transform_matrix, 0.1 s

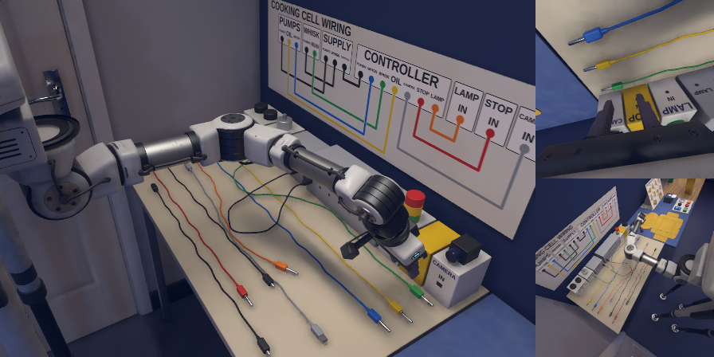R 792 -360 92, 46 -2 -89, 5 100 1, 40. Base. Camera 237 -749 715, 43 71 -56, 86 -52 0
matrix: -0.886 0.054 0.460 0.792 0.050 0.999 -0.019 -0.360 -0.461 0.006 -0.888 0.092; gripper: 0.040
base: 0.000 0.000 0.000

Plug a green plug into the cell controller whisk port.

matrix: -0.882 0.063 0.467 0.798 0.057 0.998 -0.027 -0.374 -0.467 0.003 -0.884 0.080
